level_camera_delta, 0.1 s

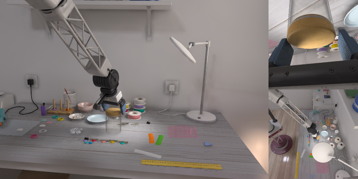R -93 384 1091, 18 91 37, -90 0 44, 94. Camera 507, 0 25 97, 100 -2 0

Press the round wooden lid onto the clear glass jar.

R498485497
